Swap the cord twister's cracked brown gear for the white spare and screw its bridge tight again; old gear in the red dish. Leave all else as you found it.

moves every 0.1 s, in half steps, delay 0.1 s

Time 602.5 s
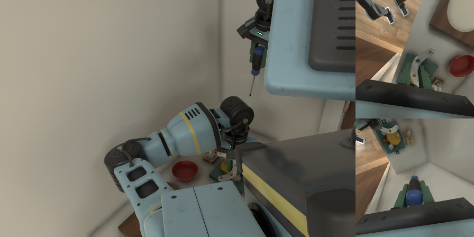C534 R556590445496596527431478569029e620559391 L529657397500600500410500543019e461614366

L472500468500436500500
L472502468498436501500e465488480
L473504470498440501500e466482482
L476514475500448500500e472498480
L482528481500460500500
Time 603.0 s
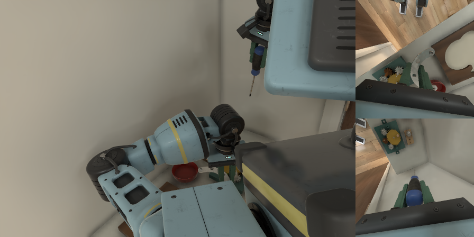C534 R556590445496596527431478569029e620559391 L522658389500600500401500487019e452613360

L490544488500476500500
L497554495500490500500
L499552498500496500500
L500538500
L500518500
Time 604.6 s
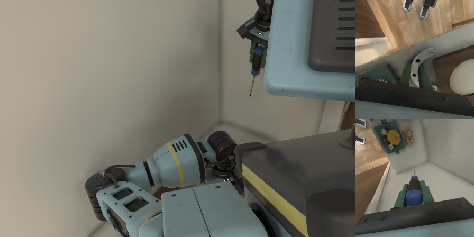C534 R556590445496596527431478569029e620559391 L520677386500600500404500472019e450623354

L502502499
hold
hold
L500502500499500498511
hold
hold
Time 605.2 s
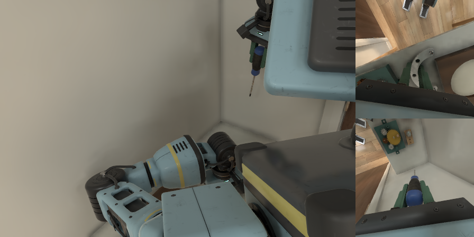C534 R556590445496596527431478569029e620559391 L520677387500600500404501473027e450623354

hold
L499492498
L499474498
L501452502500502500500
L502436503500506500500
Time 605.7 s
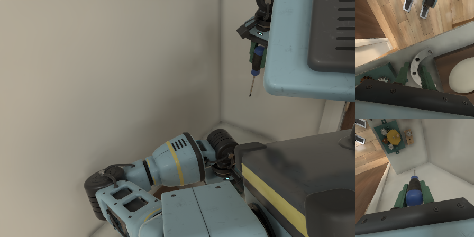C534 R555590445496596527431478569029e620559391 L520674386501600500404501473030e450622354

L506438506500518500500
L511456509500536500500
L515474516500550500500
L519488521500560500500e519480521
L520494523500566500497
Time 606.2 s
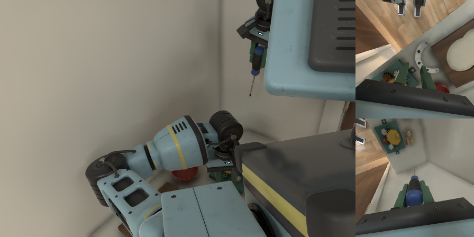C534 R556590445496596527431478569029e620559391 L523662389501600500400501503030e451616359

L519496521501566502500
L520496520500566500500
L522494522502568499500
L522494522502568499500
L520496520500566500500
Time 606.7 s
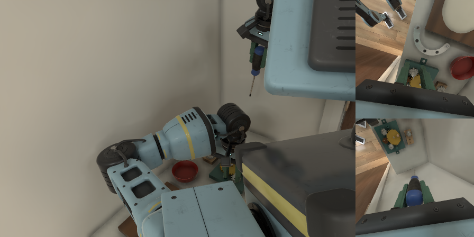C534 R556590445496596527431478569029e620559391 L528660395500600500421500562027e457612364

L519496521500566500500
L520494523502566499500
L522494522502566499500
L520496520500568500500
L519496521500568500500
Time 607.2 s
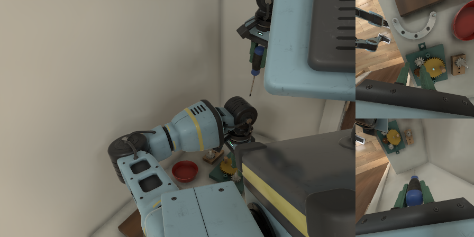C534 R556590445496596527431478569029e620559391 L534659401500600500473500596027e463609368

L522494522502566499500
L522494522502566499497
L520496520501568502500
L519496521501566502500
L519494521500564500500
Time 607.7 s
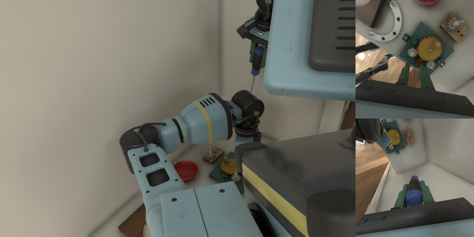C534 R556590445496596527431478569029e620559391 L539658407499600500535500594024e470607372

L515500516500552500500
L509512511502532499500
L505516504502514499500
L500510500500504500500
L500502500
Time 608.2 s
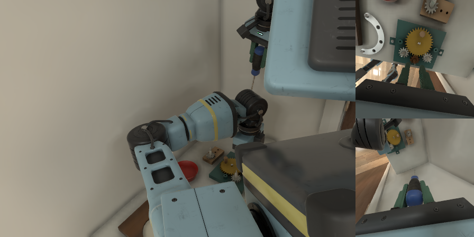C534 R555590445496596527431478569029e620559391 L542659410500600500564500577024e474606374

hold
hold
L500514500
L500528500
L500534500
L501534502
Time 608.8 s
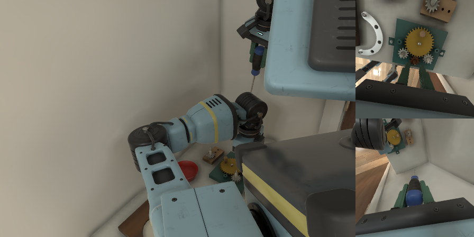C534 R556590445496596527431478569029e620559391 L542662410500600500564500577024e475608373

L502532499
L500526500
L500514500
hold
hold
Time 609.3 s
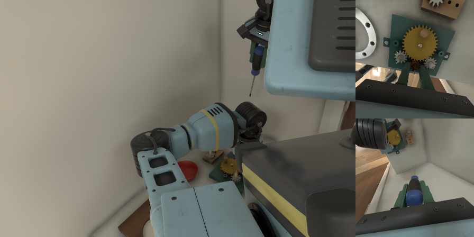C534 R556590445496596527431478569029e620559391 L542670410500600500564500577024e475611373

L500500500499500498476
hold
hold
hold
hold
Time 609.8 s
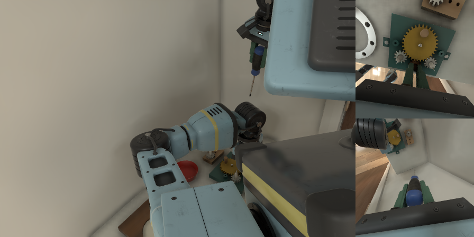C534 R556590445496596527431478569029e620559391 L542670410500600500564500577009e475612373

hold
L500488500
L500472500
L500452500
L496442501
L482440502
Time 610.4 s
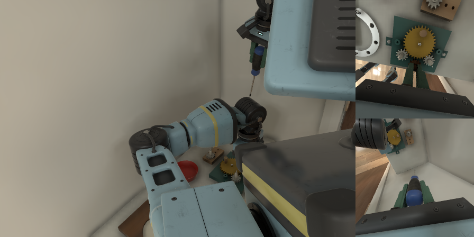C534 R556590445496596527431478569029e620559391 L542666410501600500564500577009e475609373

L463446505
L435468510
L411488514
L402498515e437488470
L403500516
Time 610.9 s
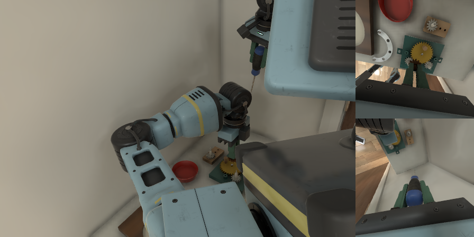C534 R556590445496596527431478569029e620559391 L529653412501600500564500577009e464603370

L403500516
L402500515
L402498515
L406502514
L427516512
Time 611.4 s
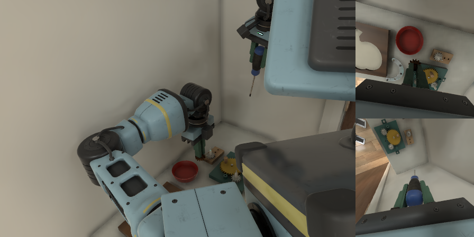C534 R556590445496596527431478569029e620559391 L502653416501600500564500577009e449601360

L452530508
L478536503
L494534502
L501520502501500502500
hold
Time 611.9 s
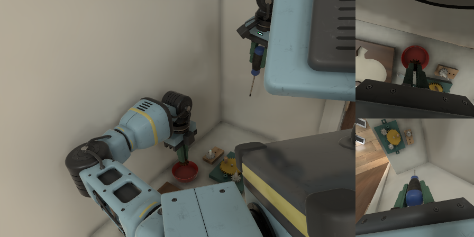C534 R556590445496596527431478569029e620559391 L490660418501600500564500577009e445604356

hold
hold
L500514500
L500530500
L500538500
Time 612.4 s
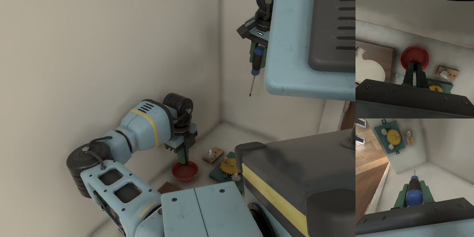C534 R556590445496596527431478569029e620559391 L490662418500600500564500577009e445605356

L500536500
L500530500
L500520500
L500510500
hold
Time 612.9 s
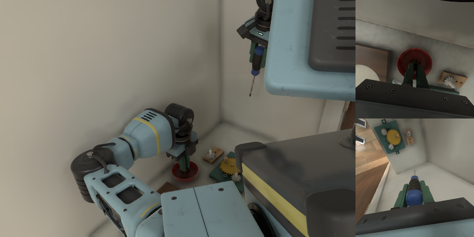C534 R556590445496596527431478569029e620559391 L491670418500600500564500577009e446609356

hold
hold
L500500500500500500515
hold
hold
hold
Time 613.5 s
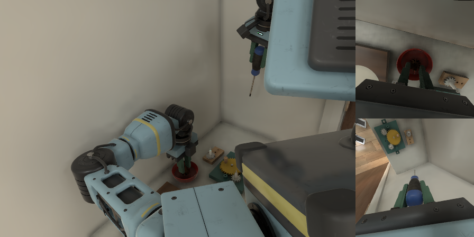C534 R556590445496596527431478569029e620559391 L490671418500600500564500577024e446609356

L500492500
L500476500
L501460502
L506446506
L524450518
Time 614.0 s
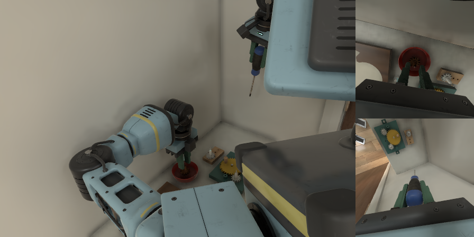C534 R556590445496596527431478569029e620559391 L491664418500600500564500577024e445607356

L548468533
L564486546
L572494551
R500500500 L569496550
L564498546
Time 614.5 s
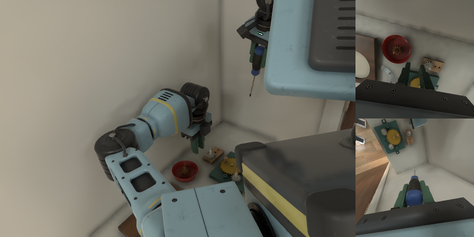C534 R556590445496596527431478569029e620559391 L506658429500600500564500577024e458604366

L549502535
L528510520
L510512508
hold
L500502500
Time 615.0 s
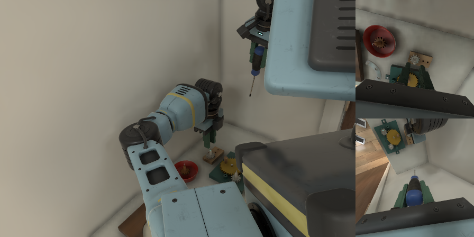C534 R555590445496596527431478569029e620559391 L514660435500600500564500577024e470604373

hold
hold
L500514500
L501528502
L503536501
L503534501
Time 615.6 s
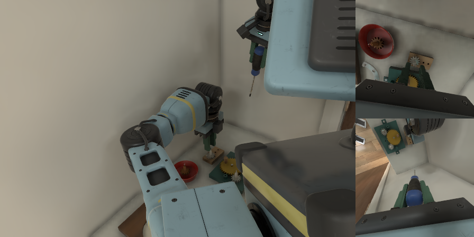C534 R555590445496596527431478569029e620559391 L514664436500600500564500577024e471606372

L500532500
L499526498
L500516500
hold
hold
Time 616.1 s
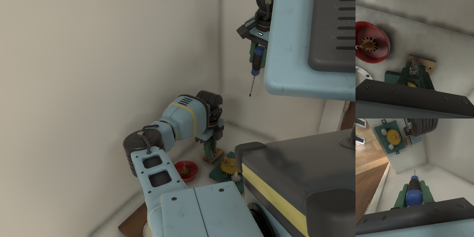C534 R555590445496596527431478569029e620559391 L515670436500600500564500577024e472609372

L500500500500500500476
hold
hold
hold
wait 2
L500486500
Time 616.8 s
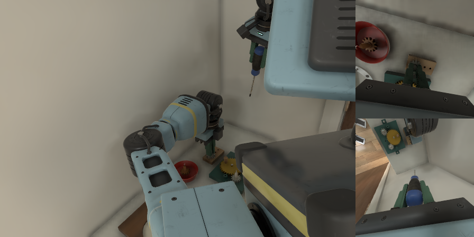C534 R556590445496596527431478569029e620559391 L515670436500600500564500577009e472609372

L500470500
L500452500
L502440496
L513436487500498500500
L528444474
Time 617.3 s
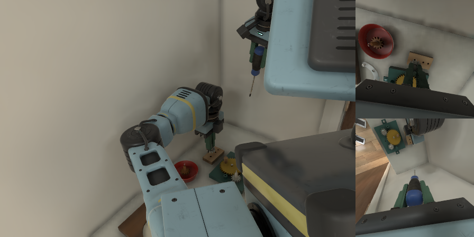C534 R556590445496596527431478569029e620559391 L515661435500600500564500577009e470605372

L550468455500498500500e496480501
L566488440498496501500e504494502
L572500431497496499500e509506503
L572500431
L570504435499498498500
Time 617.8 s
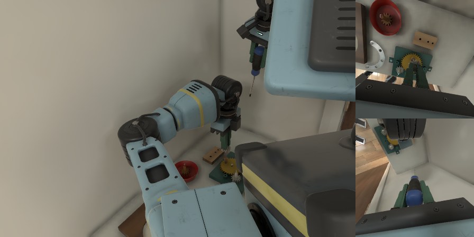C534 R556590445496596527431478569029e620559391 L529653423500600500562500579009e470602373

L561510443500496500500
L540526462
L519542482
L508546494
L502538499
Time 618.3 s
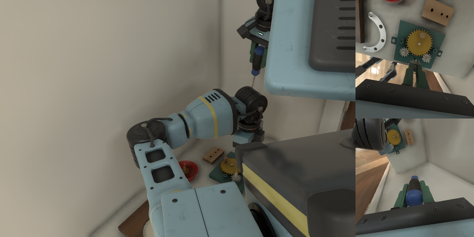C534 R556590445496596527431478569029e620559391 L542659410500600500560500580009e474605374

L500520500
L498506501
hold
hold
L500506500
L500514500
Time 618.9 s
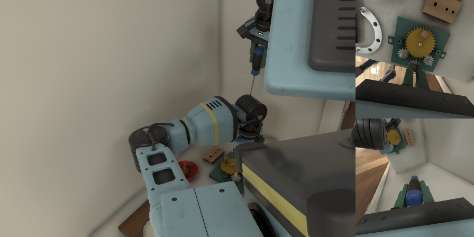C534 R556590445496596527431478569029e620559391 L542664410500600500560500580009e475608374

L499518498
L500514500
L500514500
L500514500
L500516500
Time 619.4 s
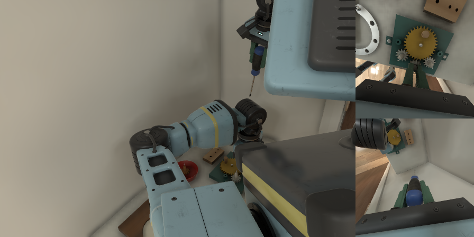C534 R556590445496596527431478569029e620559391 L542667410500600500560500580009e475610373

L500514500
L500508500
hold
hold
L500502500500500500515
hold
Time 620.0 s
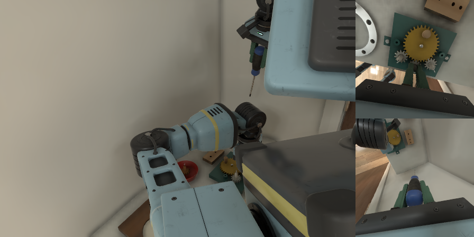C534 R556590445496596527431478569029e620559391 L542670410500600500560500580009e475611373

hold
hold
L500490500
L500470500
L499452498500496500500
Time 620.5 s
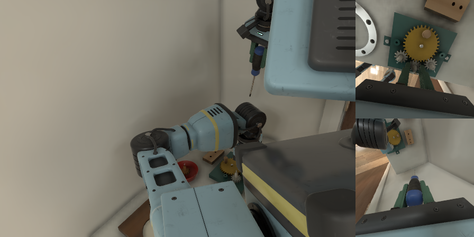C534 R556590445496596527431478569029e620559391 L542670410500600500560500580024e475611373

L498442497500488500500
L493450493500472500500
L487472487500454500500
L483492482500440500503
L482500481500432500500
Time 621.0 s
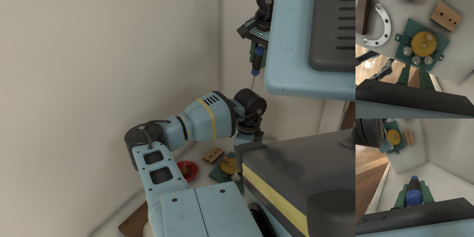C534 R556590445496596527431478569029e620559391 L541658409500600501542499591024e472606373

L482500481500430500500
L481502482498430501500
L482502481500432500500
L482502481500432500500
L482502481499430498500
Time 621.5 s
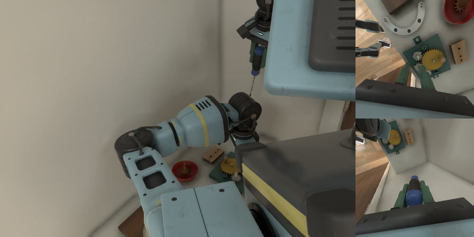C534 R556590445496596527431478569029e620559391 L536658403500600501479499598027e467608370

L481502482499430498500
L481500482500430500503
L482502481498430501500e481502489
L482502481498430501500
L482502481500430500500
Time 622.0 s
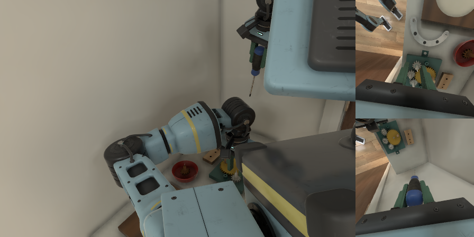C534 R555590445496596527431478569029e620559391 L531658398500600500423500564030e461611367

L482502481500432500500
L481500482500432500500
L481502482500430500500
L482504481500430500503
L481512479500442500500
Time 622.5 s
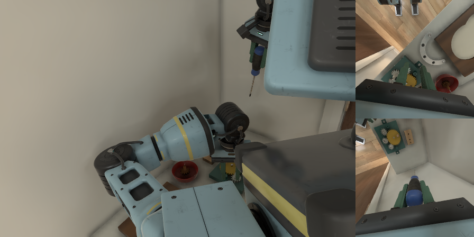C534 R556590445496596527431478569029e620559391 L526659393500600501400500504030e456613362

L480530477497460499500
L478540478497476499500
L483540482500490500500
L490528488
hold
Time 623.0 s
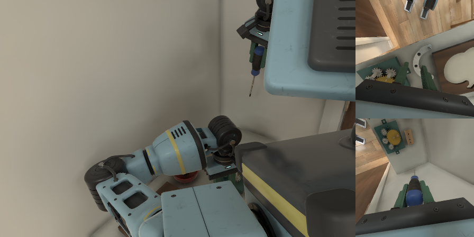C534 R555590445496596527431478569029e620559391 L521666387500600500404500471033e450618357

hold
hold
L500516500
L500532500
L500536500
